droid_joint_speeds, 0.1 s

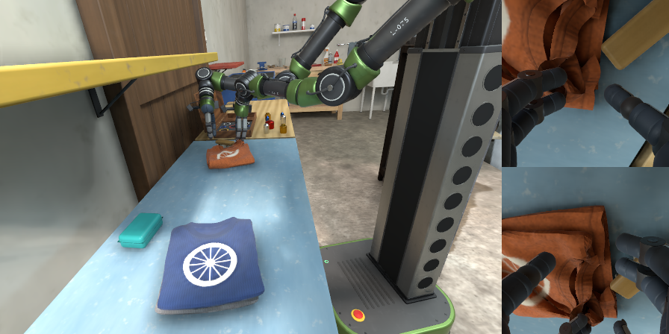R joints 24 31 70 52 -113 87, 610 -344 82, 0 18 -98, -8 -98 -18, 50, tips 0 -34 145, 12 34 147, -12 33 147. L joints -52 38 57 21 -55 136, 495 -341 63, 16 -5 -99, 5 -100 6, 32, tips 0 25 145, 12 -24 146, -12 -24 146. Torso joints 618. Base. Camera 596 661 389, -13 -89 -43, -98 17 -6

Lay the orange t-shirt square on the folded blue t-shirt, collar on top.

[0.00, 0.00, 0.00, 0.00, 0.00, 0.00, 0.60, 0.000, 0.000, 0.000, 0.000, 0.000, 0.000, 0.000, 0.000, 0.000, 0.04, -0.08, 0.40, -0.04, -0.31, 0.09, 0.75, 0.000, 0.000, 0.000, 0.000, 0.000, 0.000, 0.000, 0.000, 0.000, 0.000, 0.000, 0.000, 0.00]
